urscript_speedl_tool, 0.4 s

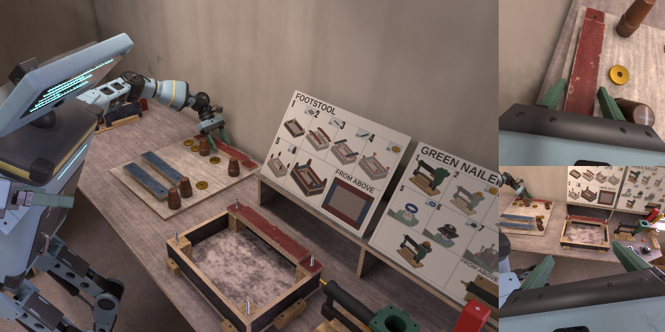R -374 459 604, 63 56 54, 76 -28 -59, 110. L -129 881 1532, 44 77 -47, -73 0 -68, 62. Base. Camera 923, 0 54 84, 100 1 0

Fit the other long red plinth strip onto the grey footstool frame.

speedl(in_tool([0.000, 0.000, 0.000, 0.00, 0.00, 0.00]), a=5) # right
rq_move(0) # right
speedl(in_tool([-0.011, 0.000, 0.014, 0.00, 0.00, 0.00]), a=5) # left
rq_move(112) # left
set_base([0.000, 0.000, 0.000])
